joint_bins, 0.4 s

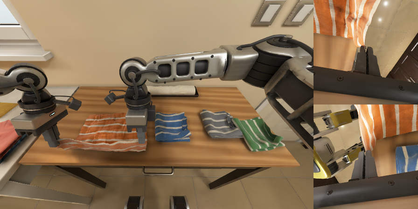R joints 93 7 -95 99 -69 85 1, 289 47 930, -33 -1 -95, 95 -1 -33, 2. L joints 117 73 -126 122 -77 96 -43, 282 329 920, -35 9 -93, -94 -3 35, 2. Torso joints 385. Base. Head 0 46. Camera 121 0 1259, 70 0 -72, 0 -100 0

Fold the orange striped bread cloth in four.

128 117 128 67 122 144 82 0 110 91 138 69 137 123 102 5 128 128 128 128 128 128
